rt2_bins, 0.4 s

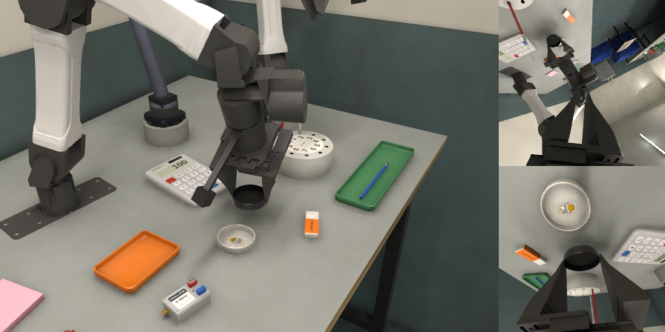R 344 -108 852, -13 39 -91, -94 -33 0, 59. L 332 79 1113, 31 -78 -54, 80 -9 59, 16. Camera 766 -588 1286, -57 64 -51, 75 66 -1

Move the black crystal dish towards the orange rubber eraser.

0 155 115 127 127 126 29 60 128 128 128 128 128 128 201
